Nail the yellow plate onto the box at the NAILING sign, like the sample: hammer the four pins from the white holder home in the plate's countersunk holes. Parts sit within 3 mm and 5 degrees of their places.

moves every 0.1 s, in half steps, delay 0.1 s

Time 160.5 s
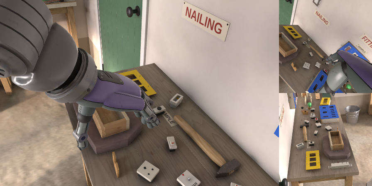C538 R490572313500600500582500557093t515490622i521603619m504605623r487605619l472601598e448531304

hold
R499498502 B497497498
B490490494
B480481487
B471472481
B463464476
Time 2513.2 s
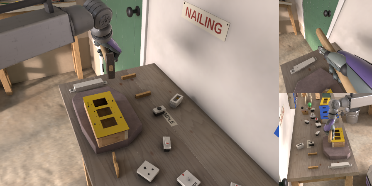C538 R467610426464593496555524580000t576586582i522533567m506528570r490529570l473533563e454556386

R499568497l500500498
R501344496
R499298494
R497426493l500500498
R500622500
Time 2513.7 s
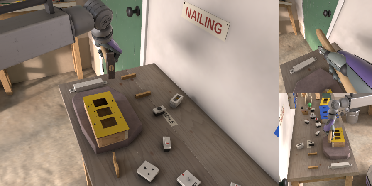C538 R467607426465593496555524580000t576586582i522533567m506528570r490530570l473532562e454557386

R502720501
R501568498l500500498
R501344496
R497296493i500500496r499499495
R496422495
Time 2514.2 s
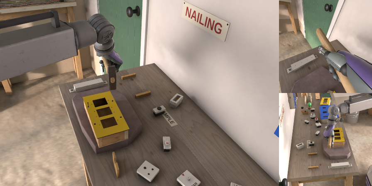C538 R467612427464593496555524580000t576586582i522533567m506528570r490530570l473532561e455566386

R500622500l500500498
R503720499
R499568497
R499344497r500500495
R497296493
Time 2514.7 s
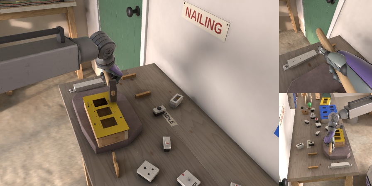C538 R467626427464593496555525580000t576586582i522533567m506528570r489529570l473531561e455577387

R497398493
Rl500500498
hold
hold
hold
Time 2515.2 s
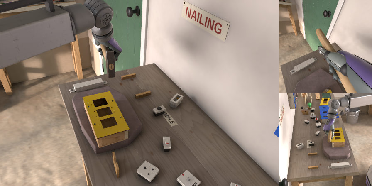C538 R467607426464593496555525580000t576586582i522533567m506528569r489529570l473531560e454556386

hold
R498494499501498498500
R500496500504498498500
R500496500505498496500
R501496498505498496500
R501496498
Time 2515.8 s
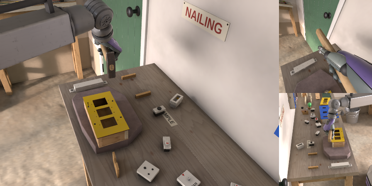C538 R467607427465594498554522581000t576586582i522533567m506528569r489529570l473531560e454556385

R501518498
R501634498
R499718497
R499572497l500500498
R499346497
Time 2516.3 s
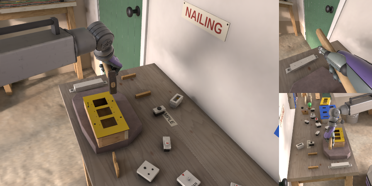C538 R467630427465594499554521582000t576586582i522533567m506528569r489529570l473531560e454576385

R496296495r500500495
R497426493m499500493l500500498
R501622498
R503720499
R499568497l500500498
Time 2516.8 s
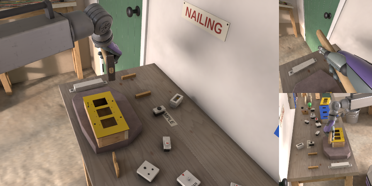C538 R467616427466594500554520582000t576586582i522533567m506528569r489530568l473530558e454564385

R499342497
R497296493r500500495
R497422493
R500622500l500500498
R502720501
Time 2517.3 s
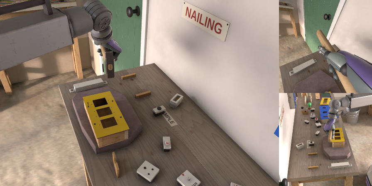C538 R467608427466594500554520582000t576586582i522533567m505528569r489530567l473530557e454558384

R499572497
R501344496
R497298493r500500495
R497426493l500500498
R500624500
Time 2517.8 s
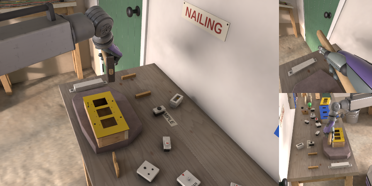C538 R467608427466594500554519582000t576586582i522533567m505528569r489530567l474529557e454558384

R502720501
R499572497l500500498
R501346496
R497298493
R497402493
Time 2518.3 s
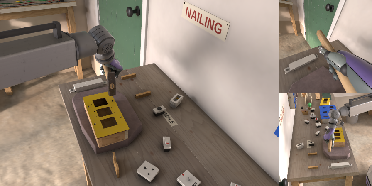C538 R467619428465594500554520582000t576586581i522533567m505528569r489530566l474529557e454566385

hold
hold
hold
hold
hold
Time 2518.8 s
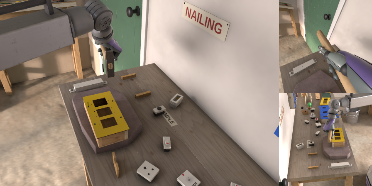C538 R467607427465594500554520582000t576586582i522533567m505528569r489530566l474529556e454557385

R500496500501498498500
R502496501506496499500
R502498501507496497500
R502498501507496497500
R500498500504498498500
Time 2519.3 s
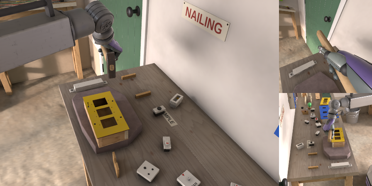C538 R467607428466594503552516584000t576586582i522533567m505528569r489530566l474529556e454558384

R498518499
R498634499
R499718497
R499572497
R501342496499500497500
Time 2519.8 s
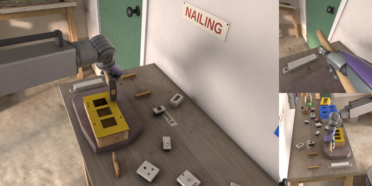C538 R467635428466594504551515585000t576585582i522533567m505528567r489530565l474529556e455578383

R497300493m500500493r500500496l500500498
R497422493
R500622500
R502720501l500500498
R501570498
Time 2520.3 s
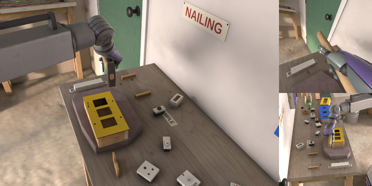C538 R467623428466594505551514585000t576586582i522533567m505528568r489530565l474529555e454566383

R501346496
R497298493r500500496
R496402495l500500498
R500484500
hold
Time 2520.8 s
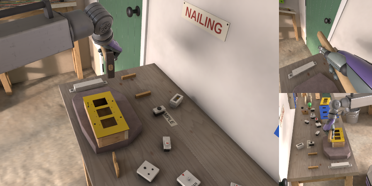C538 R467607428467594505552514585000t576586581i522533567m505528568r489530565l474528553e454558383

Rl500500498
hold
hold
R499494497499498497500l500500498
R500494500502498497500
R500494500503496495500
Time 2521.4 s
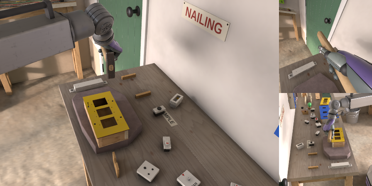C538 R468608428467594505551513585000t576586581i522533567m505528568r489530565l474528552e454559383

R500496500503496495500
R501496498502498497500l500500498
R501518498
R501634498
R499718497
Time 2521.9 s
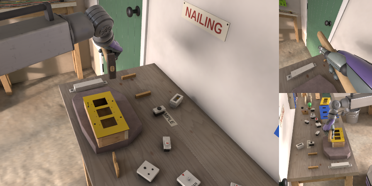C538 R468609429468595508550509586000t576586581i522533567m505528568r489530565l474527550e454560382

R499566497l500500498
R499346497
R497300493r500500496
R496420495l500500498
R500620500
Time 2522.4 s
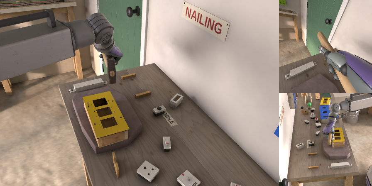C538 R468609429469595508550509586000t576587581i522533568m505528568r489529564l474527549e454561382

R502720501
R499572497l500501498
R501344496
R497298493r500500496
R497398493
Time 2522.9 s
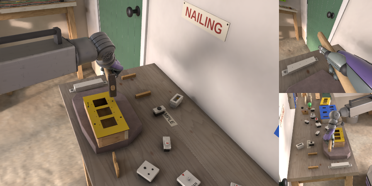C538 R468620429468595508550509586000t576587581i522533568m505528568r489529564l474526547e454570382

hold
hold
hold
R498494496
hold
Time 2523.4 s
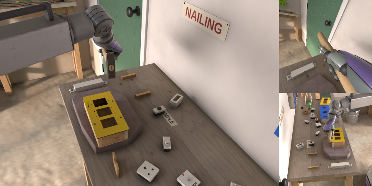C538 R468608429468595508550509586000t576587581i522533568m505528568r489529563l474526547e454559382

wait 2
R501496498501498498500
R502496501503498499500
R502496501503498499500
R500516500
R501632498
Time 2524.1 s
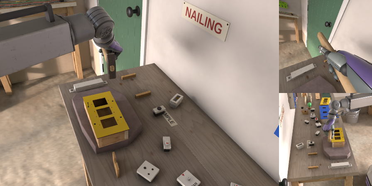C538 R468608430468594510549507587000t576587581i522533568m505528568r489529563l474526547e455560381

R499718497
R499568497
R501346496
R497298493r500500496
R497422493
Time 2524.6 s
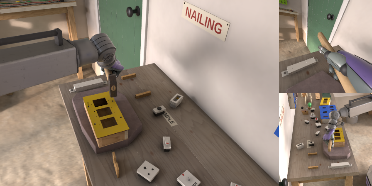C538 R468620430468594510549507587000t576587581i522533568m505528568r489529563l474526547e455570381

R500622500
R502720501
R499572497
R501342496
R497296493r500500496
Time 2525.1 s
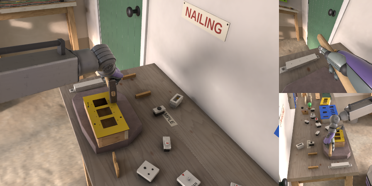C538 R468633430468594509548508587000t576587581i522533568m505527567r489528562l474526547e455581382

R497400493
hold
hold
R499496497
hold
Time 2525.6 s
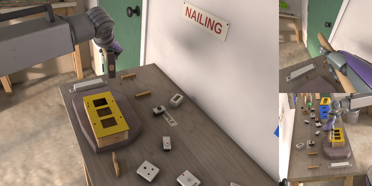C538 R468608430468594510549507587000t576587581i522533568m505528568r488528562l474526547e455560381

hold
R488492492
R474490488498500499500
R454484479501500498500
R437480473
R427478466501498498500
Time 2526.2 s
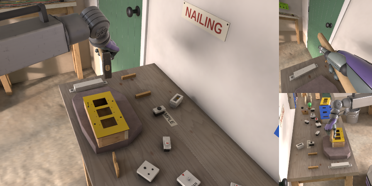C538 R464607428468594511549506587000t576587581i522533568m505528568r488528562l474526547e450559379

R428480467501498498500
R445482474501498498500
R463486483
R482492491
hold
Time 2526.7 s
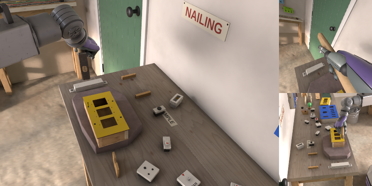C538 R449603422469594514548503588000t576587581i522533568m505528568r488528562l474526547e436557371

R499496497
hold
hold
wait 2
R501498498496500499500
R503498499494500501500
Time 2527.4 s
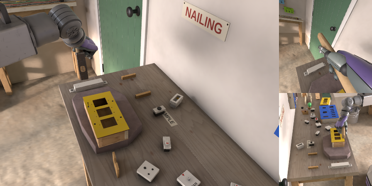C538 R448603421469594513548503588000t576587581i522533568m505528568r488528562l474526547e435557371

R503498499
R504518498
R501632498
R501714498
R499564497
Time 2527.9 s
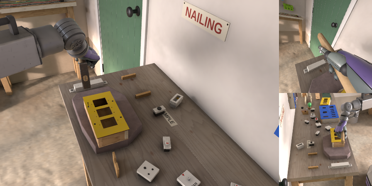C538 R448619422468594512548506588000t576587581i522533568m505528568r488528562l474526547e437565372

R501350496498500499500
R497306493
R496426495
R500618500
R500714500
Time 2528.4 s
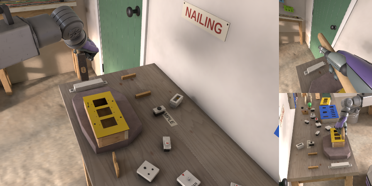C538 R448606422468594512548505588000t575587581i522533568m505527568r488528561l474526547e436558372

R499570497
R501346496
R499302494r500500496
R497428493
R500620500
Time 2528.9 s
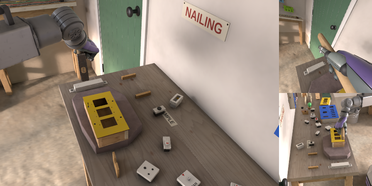C538 R448604422468594512548505588000t575587581i522533568m505527568r488528561l474526547e437558372

R501714498
R499568497
R501348496
R499304494
R497400493r501500495
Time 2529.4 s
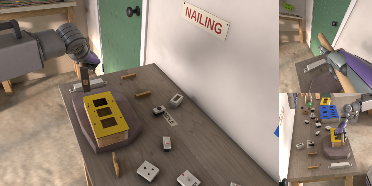C538 R449608422468594512548505588000t575587581i522533568m505527568r488528561l474526547e437567372

hold
hold
hold
hold
hold
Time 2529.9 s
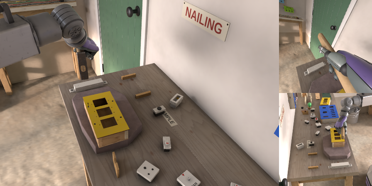C538 R448603422467594512548505588000t575587581i522533568m505527568r488528561l474526547e437557372

R501500498496498499500
R501504498494498498500
R501504498
R499522497
R501632498
R499714497
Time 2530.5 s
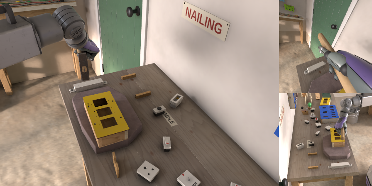C538 R449606422467594510547507588000t575587581i522533568m505527568r488528561l474526547e437559373

R499566497
R501348496
R499302494
R497428493
R500618500
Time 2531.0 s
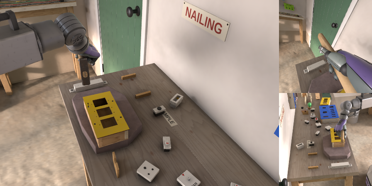C538 R449606422468594510547506588000t575587581i522533568m505527567r489528561l474526547e437559372

R500716500
R499570497
R501346496
R500302493
R497422493
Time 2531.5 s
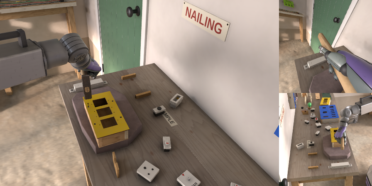C538 R449617422467594510547507588000t575588581i522533568m505528568r489528561l474526547e437568373

R500618500
R502716501
R501570498
R501348496
R497304493
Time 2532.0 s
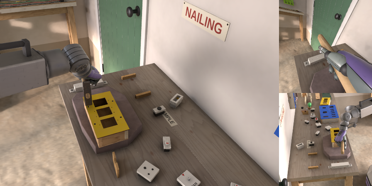C538 R449629422467594509547508588000t575587581i522533568m505527568r489528561l474526547e438578373

R497428493
R500620500
R502716501
R499568497
R501346496
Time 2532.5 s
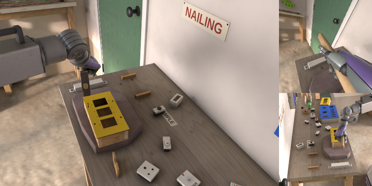C538 R449627422467594510547507588000t575587581i522533568m505527567r489528560l474526547e437576373

R498302492
R497406493r500500495
hold
hold
hold
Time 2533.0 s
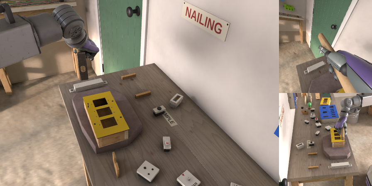C538 R449605422468594510547507588000t575587581i522533568m505527568r488528561l474526547e437558372

hold
hold
R501498498
R501500498498498496500
R501500498
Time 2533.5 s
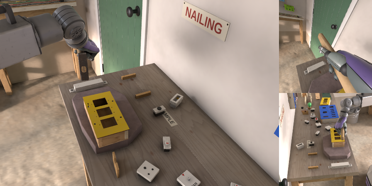C538 R449605422468594510547507588000t575587581i522533568m505528568r488528561l474526547e437558372

R499520497
R501632498
R501714498
R499566497
R501346496
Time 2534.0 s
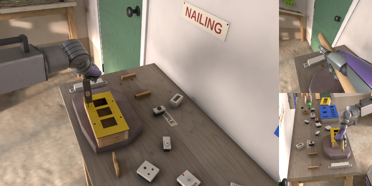C538 R449632422468594509546507589000t575587581i522533568m505527567r488527560l474526547e438577373

R497300493
R497424493
R500620500
R502716501
R501572498
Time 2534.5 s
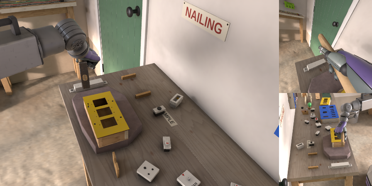C538 R449621422469594509546507589000t575587581i522533568m505527567r488527560l474526547e437565373

R501346496
R498302492
R497422493
R500620500
R502716501
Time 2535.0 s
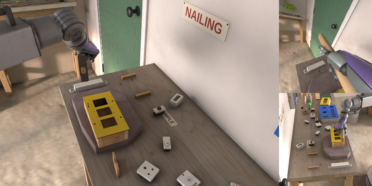C538 R449609422469595510546506588000t574588581i522533568m505527567r488527560l474526547e437559372

R501566498
R501348496
R497300493
R497424493r501500495
R500620500
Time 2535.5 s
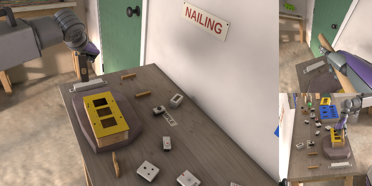C538 R449606422469595510546506588000t574588581i522533568m505528568r488527560l474526547e437560372

R502716501
R499564497
R501346496
R498304492
R497402493
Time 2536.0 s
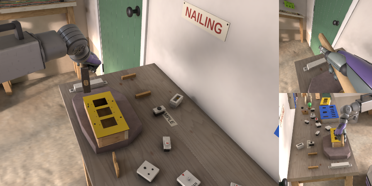C538 R449610422469594510546506588000t574588581i522533568m505528568r489527560l474526547e437568373

hold
hold
hold
R499494497
hold
hold
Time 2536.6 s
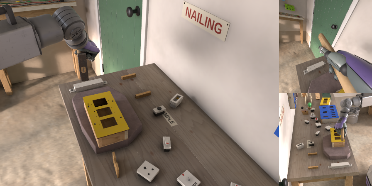C538 R449605422469594510546506588000t575588581i522533568m505528568r489528560l474526547e437559373

R499498497
R501498498497498498500
R501498498
R501520498498498499500
R501632498
R499716497
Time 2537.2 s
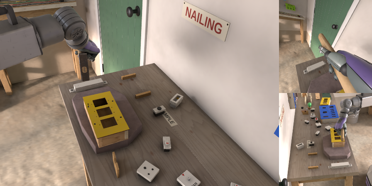C538 R449607422469595509545506589000t575588581i522533568m505528568r489528560l474526547e437560373

R499570497
R501344496
R497302493
R496424495
R500622500
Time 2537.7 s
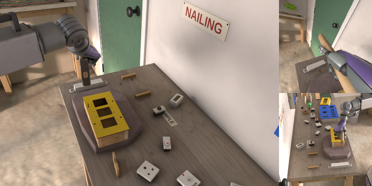C538 R449607422469595510545506589000t574587582i522533568m505527567r489527560l474526547e437560373

R503716499498500499500
R501564496
R501350496
R497302493
R496426495r500500495
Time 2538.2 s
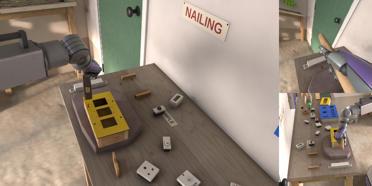C538 R449617422469595510545506589000t574588581i522533568m505528568r489527561l474526547e437568373

R500618500
R502716501
R501566498
R501346496
R498304492
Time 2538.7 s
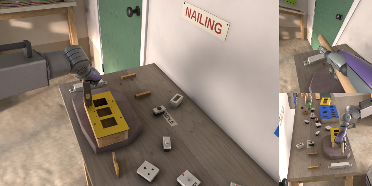C538 R449631423469595509545507589000t574588581i522533568m505527567r488527560l474526547e438579374

R497422493
R500620500
R502716501
R501568498
R501344496
